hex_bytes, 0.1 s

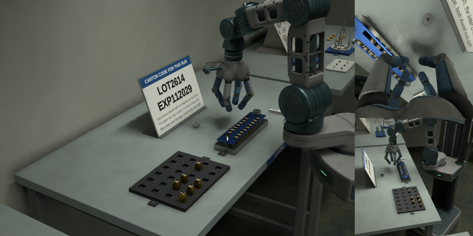R 171 619 1443, 0 100 0, 43 0 90, 41, tips 0 -30 158, 29 0 158, 0 30 158, -30 0 157. Base. Camera 1604, -1 42 91, 100 3 0

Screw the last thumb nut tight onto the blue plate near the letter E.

8807BF7FB80880171ABFB800800800800800800800800800800800800800800800
